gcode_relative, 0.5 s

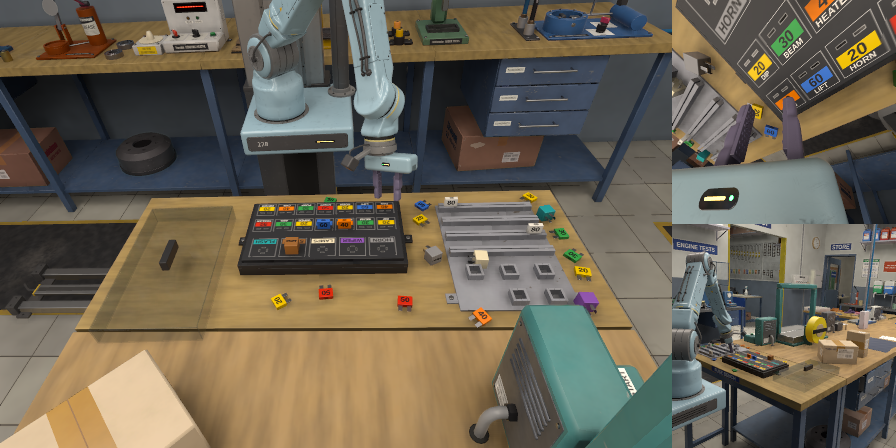R 511 262 940, 34 1 -94, -50 -84 -19, 34. Base. Camera 1229 185 1485, -75 -3 -66, 1 100 -5

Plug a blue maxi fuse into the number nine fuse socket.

G91 G1 X-25.2 Y44.0 Z-9.4 A7.9 B16.7 C-8.0 S34.4
